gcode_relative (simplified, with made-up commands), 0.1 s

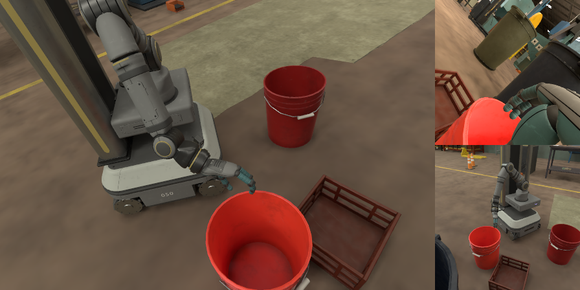R 264 -429 351, 32 -20 -93, 78 -49 37, 55, tips 13 6 105, 18 73 105, 3 73 105. Camera 224 -796 886, 1 71 -71, 98 -16 -15

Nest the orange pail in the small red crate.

G91 G1 X-16.1 Y-14.0 Z-0.2 A0.0 B0.0 C0.0 S54.7
